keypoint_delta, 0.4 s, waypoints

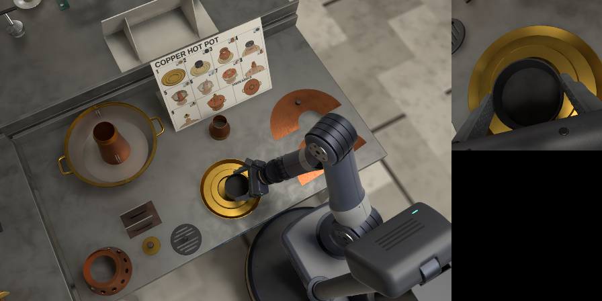R 80 1397 420, -63 77 -4, -6 1 100, 87. Base. Camera 2195, 2 93 37, 100 -3 0

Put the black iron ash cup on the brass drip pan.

R499501499499501509499501489 B500500500
